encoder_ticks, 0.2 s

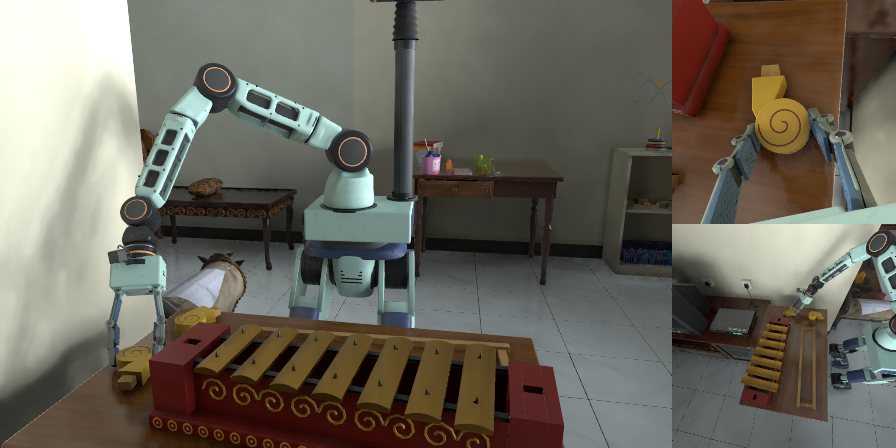R joints 69 60 31 95 25 20 83, 547 -322 747, 56 20 -81, 33 -94 0, 62. Torso joints 301. Base. Camera 1343 208 1202, -96 -18 -23, -18 98 -1
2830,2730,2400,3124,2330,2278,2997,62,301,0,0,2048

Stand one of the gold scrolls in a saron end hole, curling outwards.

2829,2730,2400,3123,2330,2278,2998,47,301,0,0,2048
